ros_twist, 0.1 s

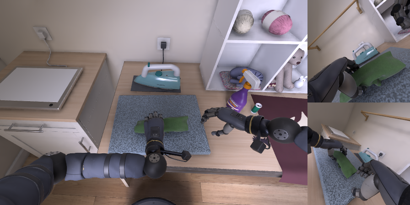R 424 -220 864, 13 37 -92, 74 58 34, 43, tips 14 18 124, 21 76 125, 4 76 125, -13 77 122, -27 79 110. L 465 -21 809, 59 -3 -81, -81 -3 -59, 47, tips 16 -16 124, 21 -78 126, 4 -77 125, -13 -75 122, -28 -74 109. Base. Head 0 50. Camera 127 0 1369, 64 0 -77, 0 -100 0

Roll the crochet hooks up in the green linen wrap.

right_twist: {linear: {x: 0.000, y: 0.000, z: 0.000}, angular: {x: 0.00, y: 0.00, z: 0.00}}
right_gripper: {position: 0.043}
right_thumb: {thumb_x: 0.000, thumb_y: 0.000, thumb_z: 0.000}
right_index: {index_x: 0.000, index_y: 0.000, index_z: 0.000}
right_middle: {middle_x: 0.000, middle_y: 0.000, middle_z: 0.000}
right_ring: {ring_x: 0.000, ring_y: 0.000, ring_z: 0.000}
right_little: {little_x: 0.000, little_y: 0.000, little_z: 0.000}
left_twist: {linear: {x: -0.025, y: 0.007, z: -0.015}, angular: {x: 0.00, y: 0.00, z: 0.00}}
left_gripper: {position: 0.032}
left_thumb: {thumb_x: 0.000, thumb_y: 0.000, thumb_z: 0.000}
left_index: {index_x: 0.000, index_y: 0.000, index_z: 0.000}
left_middle: {middle_x: 0.000, middle_y: 0.000, middle_z: 0.000}
left_ring: {ring_x: 0.000, ring_y: 0.000, ring_z: 0.000}
left_little: {little_x: 0.000, little_y: 0.000, little_z: 0.000}
cmd_vel: {linear: {x: 0.000, y: 0.000}, angular: {z: 0.00}}
head: {pan: 0.00, tilt: 0.00}
